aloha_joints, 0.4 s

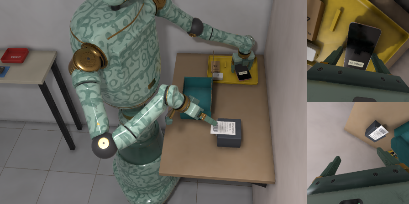R joints 55 43 -66 125 66 -82 28, 450 -88 332, 51 39 -76, -84 40 -36, 110. L joints 22 33 1 44 51 -88 -47, 370 553 22, -8 9 -99, 77 64 0, 87. Torso joints 497. Base. Camera 827 -888 1424, -41 53 -74, 85 52 -10
[0.391, 0.568, 0.012, 0.772, 0.882, -1.532, -0.816, 0.79, 0.968, 0.752, -1.158, 2.174, 1.160, -1.433, 0.482, 1.00, 0.497, 0.000, 0.000, 0.000]

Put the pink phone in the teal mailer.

[0.395, 0.567, 0.009, 0.760, 0.878, -1.520, -0.824, 0.72, 0.968, 0.752, -1.158, 2.174, 1.160, -1.433, 0.482, 1.00, 0.497, 0.000, 0.000, 0.000]
